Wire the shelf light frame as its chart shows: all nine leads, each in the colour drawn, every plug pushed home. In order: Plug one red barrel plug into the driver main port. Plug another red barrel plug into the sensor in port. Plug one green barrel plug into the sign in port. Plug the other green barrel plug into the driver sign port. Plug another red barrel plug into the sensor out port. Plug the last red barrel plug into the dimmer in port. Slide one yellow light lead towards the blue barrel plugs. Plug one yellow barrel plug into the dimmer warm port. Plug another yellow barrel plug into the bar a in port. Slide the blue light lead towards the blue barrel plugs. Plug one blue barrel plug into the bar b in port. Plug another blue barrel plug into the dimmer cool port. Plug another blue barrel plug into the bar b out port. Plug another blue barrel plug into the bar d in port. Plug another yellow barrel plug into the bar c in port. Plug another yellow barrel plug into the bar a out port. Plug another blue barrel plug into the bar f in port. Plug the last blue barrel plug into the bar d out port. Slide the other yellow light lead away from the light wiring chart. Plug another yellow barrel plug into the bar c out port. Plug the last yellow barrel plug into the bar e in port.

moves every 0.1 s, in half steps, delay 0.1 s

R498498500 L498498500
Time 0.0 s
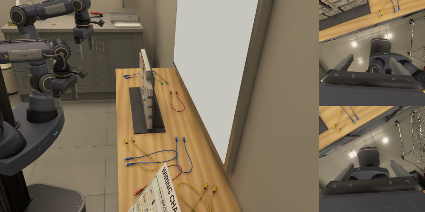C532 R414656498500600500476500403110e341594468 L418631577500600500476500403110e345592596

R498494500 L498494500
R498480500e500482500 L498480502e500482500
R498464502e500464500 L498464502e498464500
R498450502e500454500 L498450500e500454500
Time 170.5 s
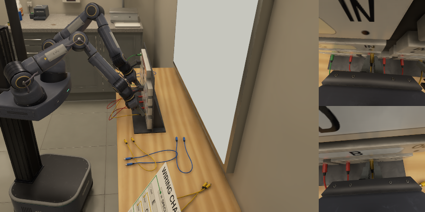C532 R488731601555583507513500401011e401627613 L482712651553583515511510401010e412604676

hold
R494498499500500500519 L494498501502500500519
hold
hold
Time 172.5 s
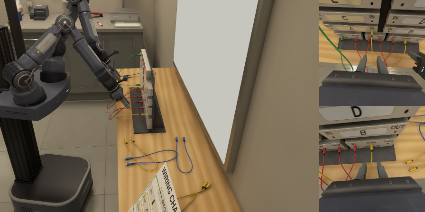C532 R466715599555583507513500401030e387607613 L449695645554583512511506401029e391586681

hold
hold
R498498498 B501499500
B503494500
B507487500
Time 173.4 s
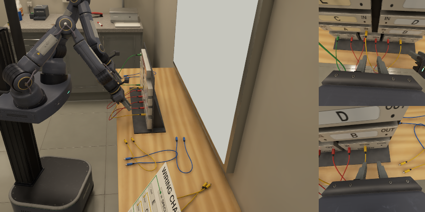C532 R470715590555583507513500401030e390607605 L453695636554583512512506401029e395586672

B526455500
B528450500
B531446500
B533443500
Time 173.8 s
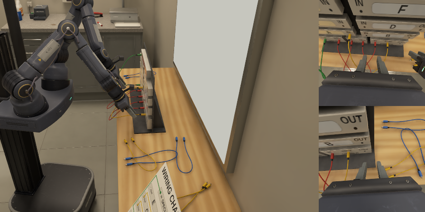C532 R478715570555583507513500401030e398607585 L461695616554583512512506401029e403586652

B534440500
B536437500
B536438500
B536438500
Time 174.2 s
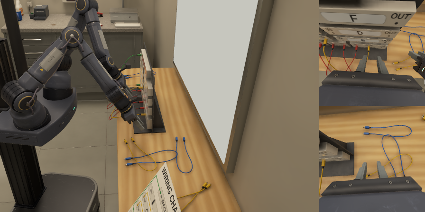C532 R489715543555583507513500401030e409607557 L472695589554583512511507401029e414586625

B535438500
B534440500
B534441500
B532444500
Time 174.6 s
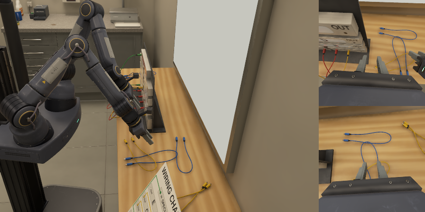C532 R499715518555583507513500401030e421607529 L482695564554583512512507401029e425586597

B529449500
B527452500
B524458500
B521464500
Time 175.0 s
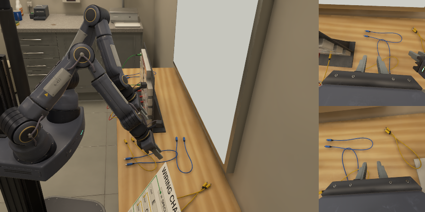C532 R510715490555583507513500401030e430607505 L493695536554583512512507401029e435586572

B518469500
B514476500
B510483500
B506489500
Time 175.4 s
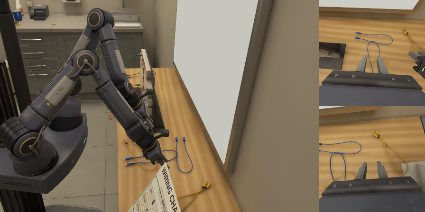C532 R516715476555583507513500401030e436607491 L499695522554583512512507401029e441586558

hold
hold
hold
hold
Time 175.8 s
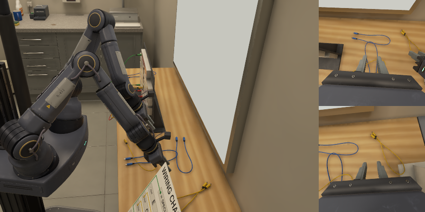C532 R517715473555583507513500401030e437607488 L500695519554583512512507401029e442586555

hold
hold
hold
R498496498 L480510503498504500500
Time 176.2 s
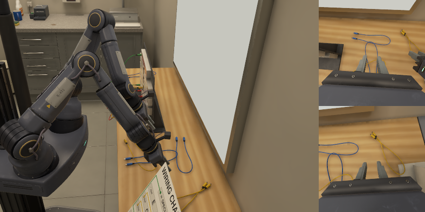C532 R517715473555583507513500401030e438607488 L501695519554583512512506401029e442586555

R497494496 L458526506496510503500
R495492495500500502500 L435544511495518505500
R495492493 L417558514493526509500
R495490493 L409574511492534513500
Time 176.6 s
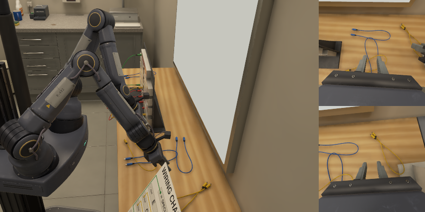C532 R517714473554584507513500401030e437606487 L493700521553585506504504400029e442586556

R495488493500498502500 L414586506492542517500
R495486493498498502500 L442586492495550523500
R492488489498500502500 L479580481498552527500
R490488489500498502500 L518562473501548524500
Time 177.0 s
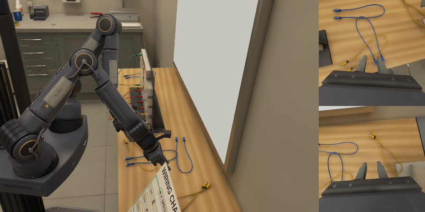C532 R517712472553584507514500401030e437604485 L477718522541591487474498403029e451594562

R490486489500498502500 L544550467505544523500
R490488489500498502500 L563534461507536517500
R489490492500498502500 L581524456506530511500
R489490492500498502500 L591514459507522509500
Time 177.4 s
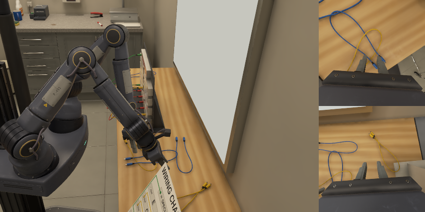C532 R515710470552585508515500401030e435601484 L485730515519596480446493416029e459598543

R487492494500496500500 L601504457509516507500
R485498496 L607498456508510503500e503554394
R488502498500498498500 L611492458506504499500e509558422
R490502499500496498500 L613488457505500495500e514560441
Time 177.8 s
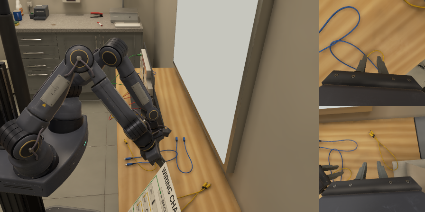C532 R513709468551585509517500401030e434599482 L507731506512598483436495424029e459607514

R490502499 L607484458503498495500e518560459
R492502501 L594486464503498495500
R494502501 L571490476
R496502501 L542492484501498496500
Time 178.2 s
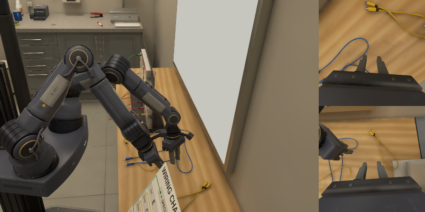C532 R511709468552585510519500402030e434599481 L530729498513598487436499423029e463619504

R496500501 L519494493
hold
hold
hold
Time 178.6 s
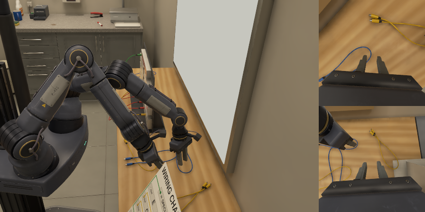C532 R511710468552585510519500402030e434599481 L536728496515598488436500423029e464623503

L498502500
R498500500500498498500 L498516500
L498532502500502500500
L501544504
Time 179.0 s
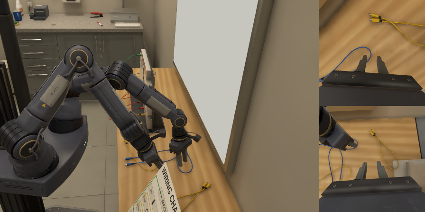C532 R511710468552585510519499402030e434599481 L536731496515598488436500423029e465624504

L500546502
L498540500
L498530500500502500500
L500524500
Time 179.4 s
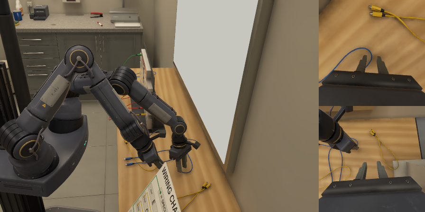C532 R511710468552585510520499402030e434599481 L536740496515598488436500424029e468630504

L502520500500500500470
L500510498
hold
hold
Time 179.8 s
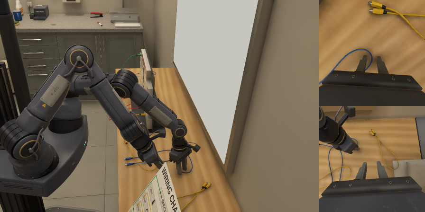C532 R511710468552585510520499402030e434599481 L536743496514598488435500424029e469633505

hold
hold
L500496500
L500478498e493492493
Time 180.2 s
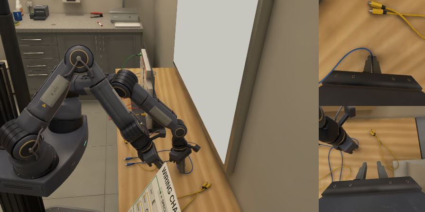C532 R511710468552585510520499402030e434599481 L536743496514598488435500424003e469633505

L499454494e487476494
L497432494e481460497
L496422501e480454501
L499412504e479450505
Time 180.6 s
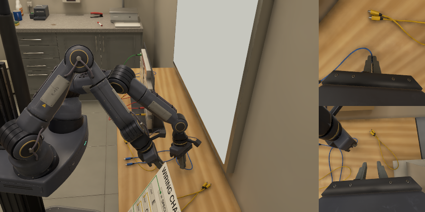C532 R511710468552585510520499402030e434599481 L536733495515598488435500424003e467628504

L497410508e477450507
L498398514e473446512
L499386520e470442516
L499382524e471446520
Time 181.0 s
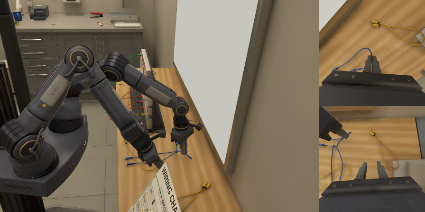C532 R511710468552585510520499402030e434599481 L536713498515598488435500424003e461616505

L499378524e471448522
L497374525500498500500e471452526
L497374525e475458526
L499374524e480466527
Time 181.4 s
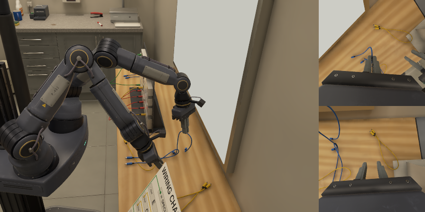C532 R511710468552585510520499402030e434599481 L536686503515598488436500423003e454604510

L499386522e487474524
L498412516
L497442510
L499472504
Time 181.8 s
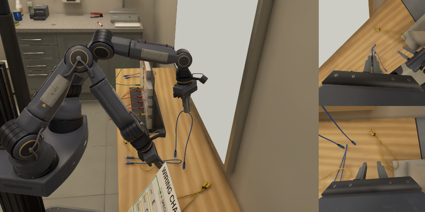C532 R511710468552585510520499402030e434599481 L536665507515598488436500423003e450597515

L498492502
hold
hold
hold
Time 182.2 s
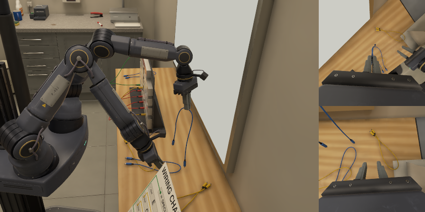C532 R511710468552585510520499402030e434599481 L537663508515598488436500423003e449596516

hold
hold
hold
hold
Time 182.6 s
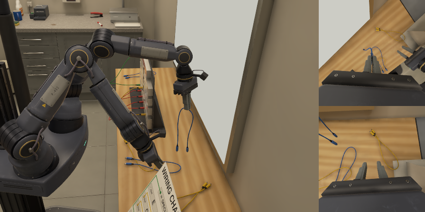C532 R511710468552585510520499402030e434599481 L536663508515598488436500423003e449596516

hold
hold
hold
hold
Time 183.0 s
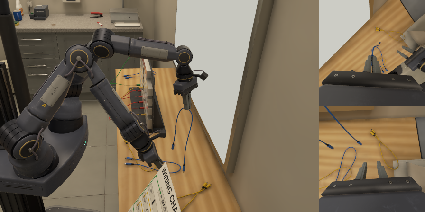C532 R511710468552585510520499402030e434599481 L536663508515598488436500423003e449596516

hold
hold
hold
hold
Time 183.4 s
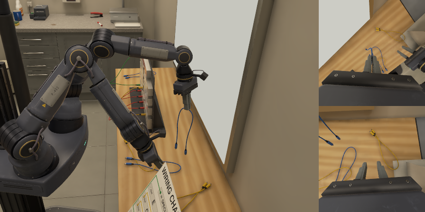C532 R511710468552585510520499402030e434599481 L537663508515598488436500423003e449596516

hold
hold
hold
hold
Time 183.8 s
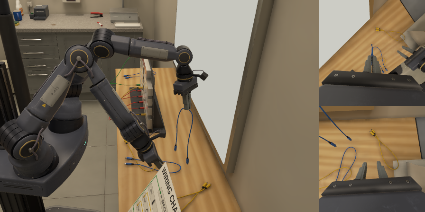C532 R511710468552585510520499402030e434599481 L537663508515598488436500423003e449596516

hold
hold
hold
hold
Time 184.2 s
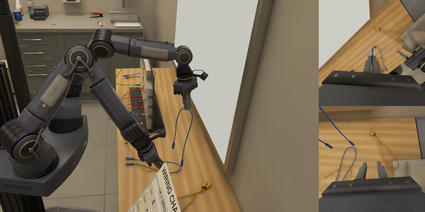C532 R511710468552585510520499402030e434599481 L536663508515598488436500423003e449596516

hold
hold
hold
hold
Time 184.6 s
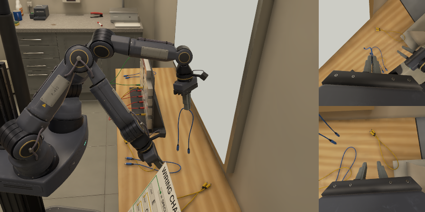C532 R511710468552585510520499402030e434599481 L537663508515598488436500423003e449596516

hold
hold
hold
hold
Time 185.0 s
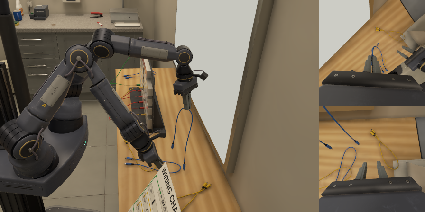C532 R511710468552585510520499402030e434599481 L536663508515598488436500423003e449596516

hold
hold
hold
hold
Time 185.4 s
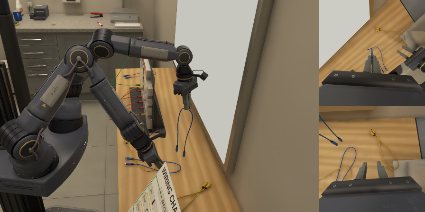C532 R511710468552585510520499402030e434599481 L536663508515598488436500423003e449596516

hold
hold
hold
hold
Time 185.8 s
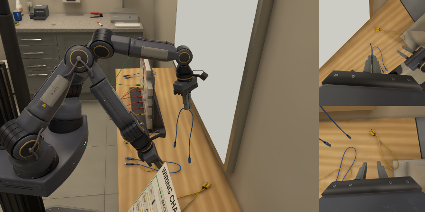C532 R511710468552585510520499402030e434599481 L537663508515598488436500423003e449596516

hold
hold
hold
hold
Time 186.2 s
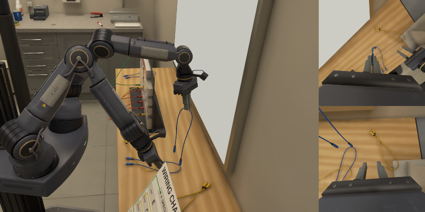C532 R511710468552585510520499402030e434599481 L536663508515598488436500423003e449596516

hold
hold
hold
hold
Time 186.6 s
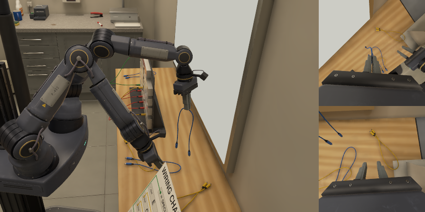C532 R511710468552585510520499402030e434599481 L537663508515598488436500423003e449596516

hold
hold
hold
hold
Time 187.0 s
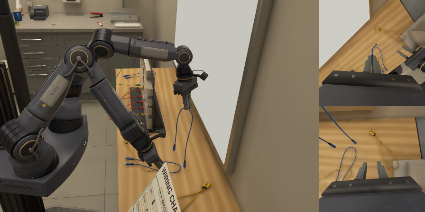C532 R511710468552585510520499402030e434599481 L536663508515598488436500423003e449596516

hold
hold
hold
hold
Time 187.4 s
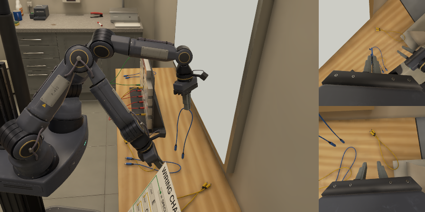C532 R511710468552585510520499402030e434599481 L537663508515598488436500423003e449596516

hold
hold
hold
hold
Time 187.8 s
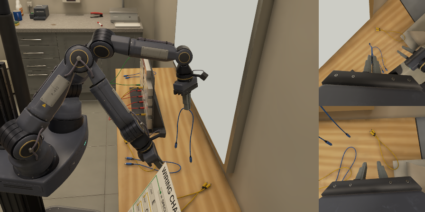C532 R511710468552585510520499402030e434599481 L537663508515598488436500423003e449596516

hold
hold
R495496497502502500500 L499498524500502500500
R493494495 L503498552500504500500
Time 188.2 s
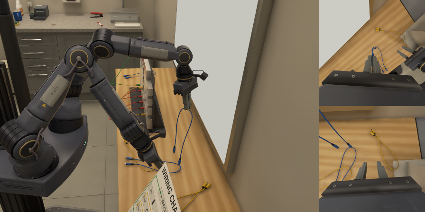C532 R511710468552585510519500402030e434599481 L537663508515598488436500423003e449596516

R493492493500504500500 L506500586498506500500
R493490493500504498500 L508500612498506500500e520498552
R491488491500506498500 L508500626500508500500e522502555
R488488488500506498500 L506504624500508500500e522504557
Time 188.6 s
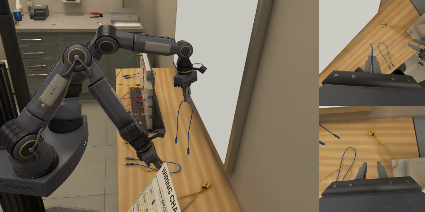C532 R510708467553584509517500401030e433597480 L538663528514598486433499426003e452595525

R486486486500506498500 L494526596500506498500
R486484484500508498500 L479552562502506498500
R483482480500510498500 L465568507502504500500
R482480476502510498500 L455576468
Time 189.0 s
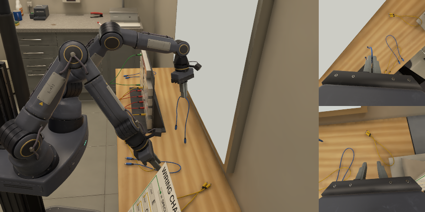C532 R507705464555584506511500401030e430595480 L536671546514598486429500430003e454595534

R482478476502510498500 L447580443
R483478478500510498500 L443578438e482496462
R480478477500510498500e479484493 L438578436e484500460
R480478477500512498500 L438576436e487502464
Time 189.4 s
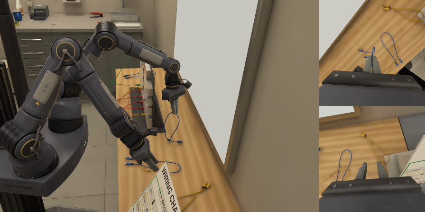C532 R504701459556583502504500400030e426591477 L525689534514598486429500430003e451593529

R480476477500512498500 L438578434e491504465
R480476477500512498500 L438578436e497508466
R480478477500510498500 L438578436e501512465
R481480479500510498500 L438576436e503518465
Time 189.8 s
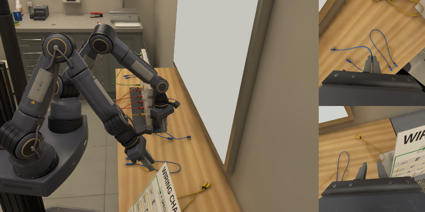C532 R500696454557582497495500400030e421587474 L513706520514598486429500430003e449593521

R483480480500510498500 L439574438e507522467
R483482480500510498500 L441574438e512524468
R486484484499508496500 L448564447e514524474
R488486486500508498500e484496504 L455558454e515524480
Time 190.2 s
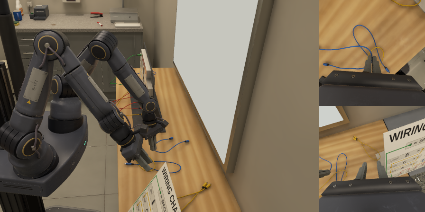C532 R497692450558581493488500401030e416583471 L501722507514598486429500430003e450598514

R488486488500506498500e487500510 L460552457e516526484
R490488489500504498500e488500512 L460552457e518528483
R491492493500504500500 L458550460e520530483
R493494495500504500500 L460548461e520530485
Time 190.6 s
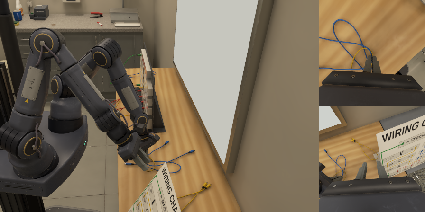C532 R495689447559580491484500401030e413583472 L492734498514598486429500430003e453603509

R495494495 L469540466e519528489
R495494495 L474532473e515524492
R496496499500502500500 L486516486e510514497
Le504506499
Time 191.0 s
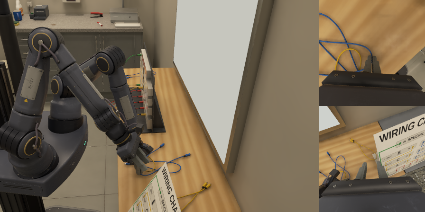C532 R494688446559580490482500402030e412582473 L486742491514598486429500430003e457609506

L498500500
hold
L498498500500500500527
hold
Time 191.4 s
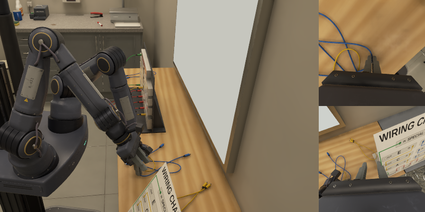C532 R494688446559580489482500402030e412583474 L486743491514598486429500430003e457610507

hold
hold
hold
hold
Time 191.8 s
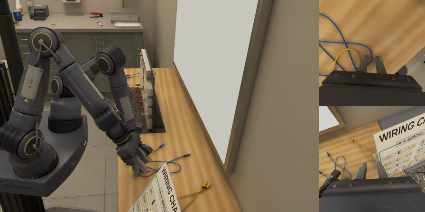C532 R494688446559580489482500402030e412583474 L486742491514598486429500430029e457610506

L500496500
R501502506500496500500e504502497 L500478500
R504504512500492500500e508504499 L498456500500498498500
R509506517502488500500e514504500 L497434507497490496500
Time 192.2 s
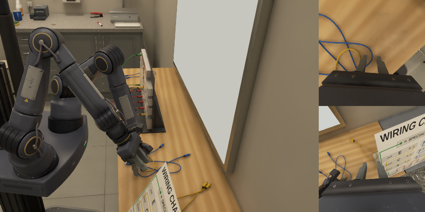C532 R495689447559580491484500401030e412583473 L486740491514598486429500430030e456608506

R512508525502486500500 L496424513495478495500
R514512530502484500500 L493436519490464489500
R517512532502480500500 L492452525490452485500
R514510528502482500500 L494466529492450485500
